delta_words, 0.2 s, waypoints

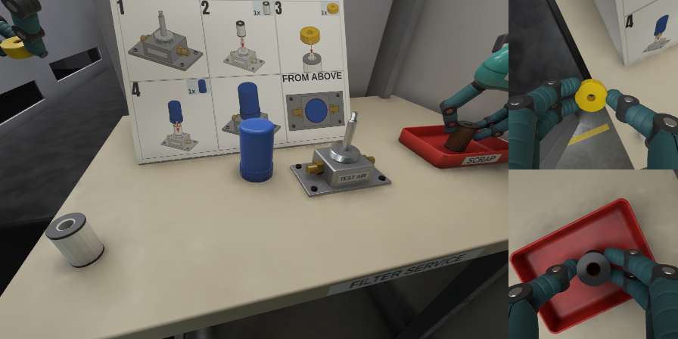R 389 172 373, 10 95 31, 97 -2 -26, 24, tips 0 -22 145, 12 19 146, -12 20 146. L -271 24 291, -3 94 34, 96 12 -26, 24, tips 0 21 145, 12 -20 146, -12 -21 146. Base. Head 0 35. Camera 220, 0 58 82, 100 0 0

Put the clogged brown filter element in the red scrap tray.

R down 2 tipaway 0 open 16t500490500i500510500m500510500 L right 0 tipnear 1 close 14t500485494i500511496m500511496 B500500500
